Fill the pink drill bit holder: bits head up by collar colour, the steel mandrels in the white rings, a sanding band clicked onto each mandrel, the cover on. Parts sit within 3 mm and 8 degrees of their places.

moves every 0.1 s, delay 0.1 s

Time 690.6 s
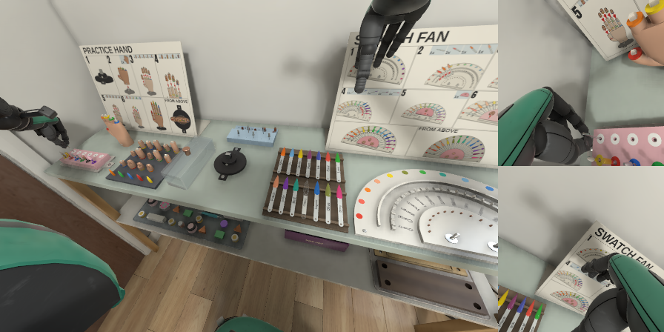C547 R552538344500600500540500592096t515488623i521606624m504606625r487607622l472604602e593523260 L332587373481598503524507403000t515462624i516445625m506456569r490459561l478460555e384528274

L500504500
L500505500
L500505500
L500505500
L500505500
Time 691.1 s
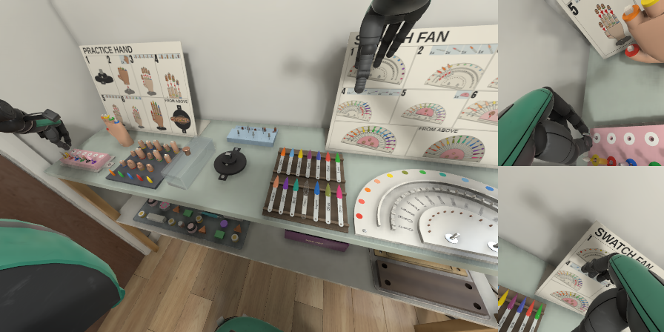C547 R552538344500600500540500592096t515488623i521606624m504606625r487607622l472604602e593523260 L332589373481598503524507403000t515462624i516445625m506456569r490459561l478460555e384529275

hold
hold
hold
Lt500497499i500502499
Lt500499500i500501500
Lt500501500i500499500
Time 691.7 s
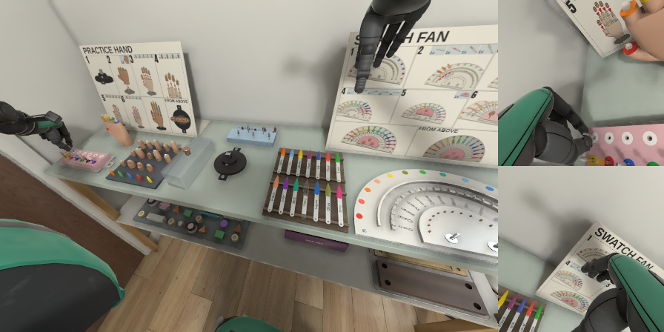C547 R552538344500600500540500592096t515488623i521606624m504606625r487607622l472604602e593523260 L332590373481598503524507403000t515462624i516444625m506456569r490459561l478460555e384529275

Lt500502500i500499500
Lt500503500i500498500
Lt500503500i499497500
Lt500503500i499497500m500500501r500500501l500500501
L500500499m500500502r500500502l500500502
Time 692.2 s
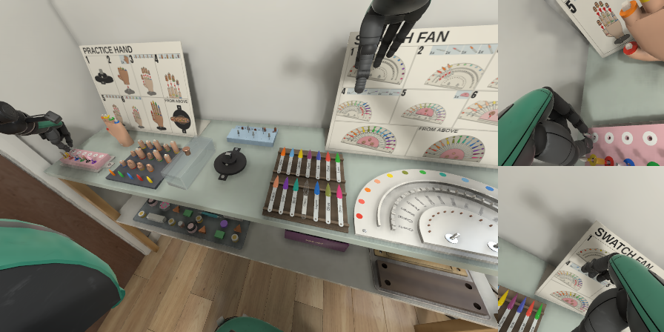C547 R552538344500600500540500592096t515488623i521606624m504606625r487607622l472604602e593523260 L332590373481598503524507403001t515465624i516442626m506456569r490459561l478460555e384529275

Li500498500m500500502l501501503
Lm500500502r500500502
L500496500t500501500i500498500m500500502r500500502l500501502
L500487500m500500502
L502475499501501500500m500500502r500500502l500500501
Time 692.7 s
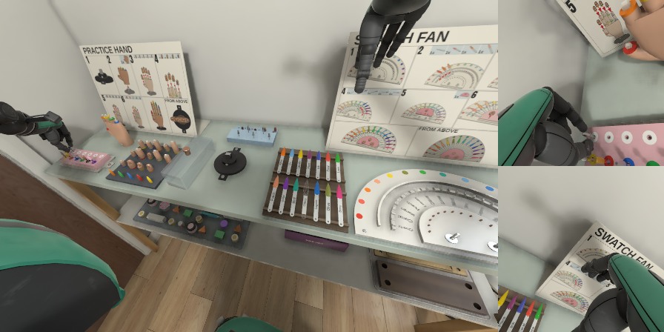C547 R552538344500600500540500592096t515488623i521606624m504606625r487607622l472604602e593523260 L332590373481598503524507403004t515467624i516439625m506456573r491459564l479461559e384528275

L507462498501504500500r500501501
L515454496500508500500
L528455493500510500500
L541464489500511500500
L551478486500512500500e501464471
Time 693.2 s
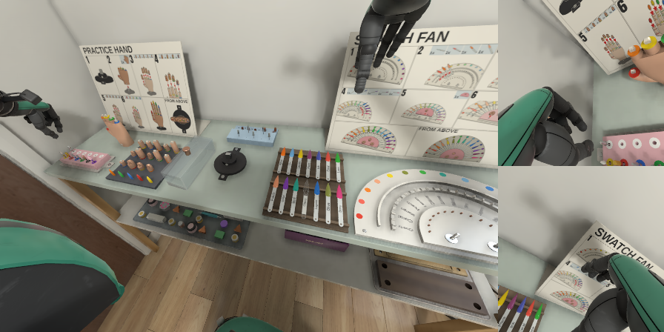C547 R552538344500600500540500592096t515488623i521606624m504606625r487607622l472604602e593523260 L340571371481598505514508401005t515467624i516439625m507456574r491460566l479461559e383515266

L556488485500512499500e502469472
L558496485499513499500e503476475
L558498485499513499500
L558501485499514499500
L558500485500514499500
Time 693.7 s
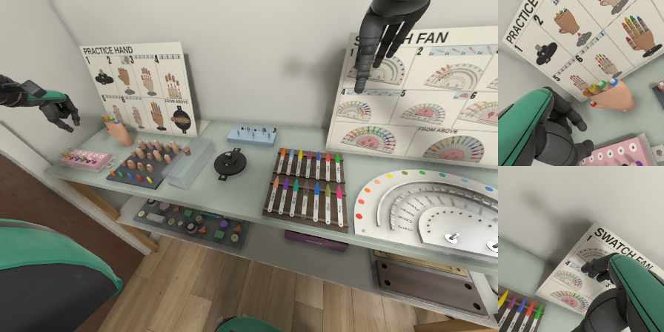C547 R552538344500600500540500592096t515488623i521606624m504606625r487607622l472604602e593523260 L367567364482598509493508401005t515467624i516439625m507456574r491460566l479461559e385503254

L558499486500515499500
L558499487500515499500e503492489
L559499489500515499500
L560500492499515499500
L560500495500515499500
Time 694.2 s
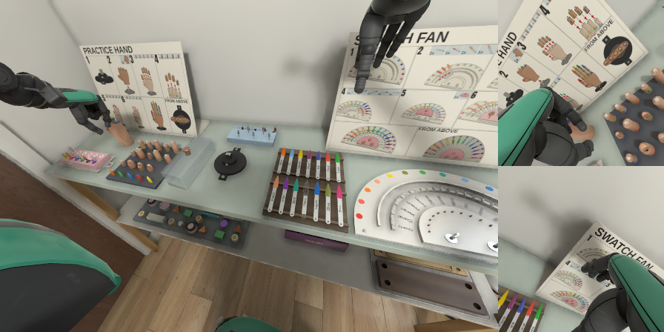C547 R552538344500600500540500592096t515488623i521606624m504606625r487607622l472604602e593523260 L396566358485598513468508405005t515467624i516439625m507456574r491460566l479461559e386499249

L559500498500515499500
L559500501500515500500
L560500505499515500500e501505523
L559501508500514500500
L558501511500514499500
